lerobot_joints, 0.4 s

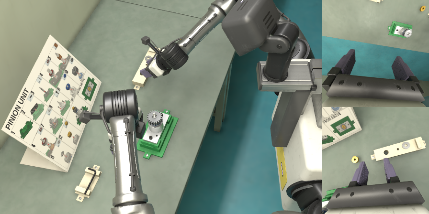R joints 62 76 -88 116 26 -60 -92, 499 -452 130, 63 -27 -73, -41 -91 -1, 42. L joints 99 19 -78 97 98 -99 -117, 491 6 399, 4 -8 -100, -29 -96 6, 94. Torso joints 451. Base. Camera 319 497 1285, 9 -55 -83, -100 -6 -6
{"right_j1.pos": 61.9, "right_j2.pos": 76.0, "right_j3.pos": -87.9, "right_j4.pos": 115.9, "right_j5.pos": 25.7, "right_j6.pos": -59.6, "right_j7.pos": -92.3, "right_grip.pos": 44, "left_j1.pos": 98.6, "left_j2.pos": 18.6, "left_j3.pos": -78.1, "left_j4.pos": 96.6, "left_j5.pos": 98.4, "left_j6.pos": -98.7, "left_j7.pos": -116.8, "left_grip.pos": 100, "t1.pos": 451.3, "forward.pos": 0.0, "left.pos": 0.0, "turn_left.pos": 0.0}

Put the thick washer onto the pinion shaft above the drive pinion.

{"right_j1.pos": 63.3, "right_j2.pos": 77.2, "right_j3.pos": -91.4, "right_j4.pos": 100.2, "right_j5.pos": 32.3, "right_j6.pos": -48.0, "right_j7.pos": -97.6, "right_grip.pos": 44, "left_j1.pos": 98.6, "left_j2.pos": 18.6, "left_j3.pos": -78.1, "left_j4.pos": 96.6, "left_j5.pos": 98.4, "left_j6.pos": -98.8, "left_j7.pos": -116.8, "left_grip.pos": 100, "t1.pos": 451.2, "forward.pos": 0.0, "left.pos": 0.0, "turn_left.pos": 0.0}
